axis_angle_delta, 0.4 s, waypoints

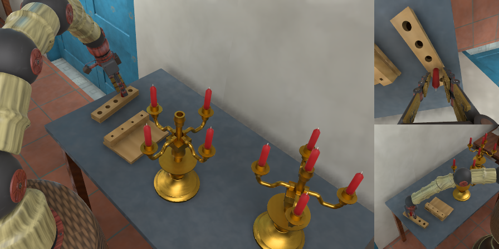R 606 565 800, 30 -6 -95, 18 98 -1, 34. Base. Camera 64 -450 1700, 48 53 -70, 77 -64 4

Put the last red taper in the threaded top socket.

position: 0.0 0.0 -0.1; gripper: 0.0
base: 0.0 0.0 0.0
